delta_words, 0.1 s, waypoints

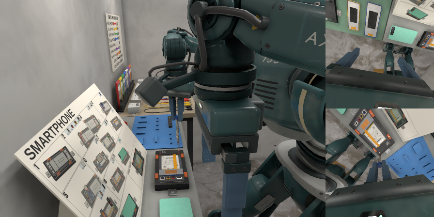R 32 275 658, 0 100 0, -88 0 47, 13. L 65 197 248, 0 100 0, -1 0 100, 110. Base. Camera 1248, -2 35 94, 100 5 0

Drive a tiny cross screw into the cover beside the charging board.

R right 2 down 2 tipaway 0 close 13 L up 1 away 1 B500500500
